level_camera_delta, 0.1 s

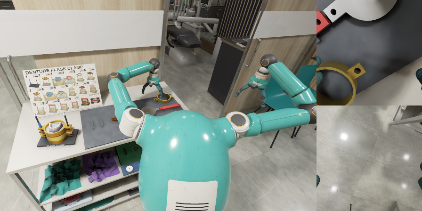R 571 548 819, 0 100 0, -76 0 66, 126, tips 0 -75 146, 12 74 147, -12 74 147. L 10 717 1064, 0 100 0, -97 0 24, 124, tips 0 71 146, 12 -70 147, -12 -70 147. Base. Camera 810, 5 61 79, 100 -8 0

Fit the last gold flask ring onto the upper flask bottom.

R499500500500500500500 L499500500500500500501t500500500i500500500m500500500 B501498453
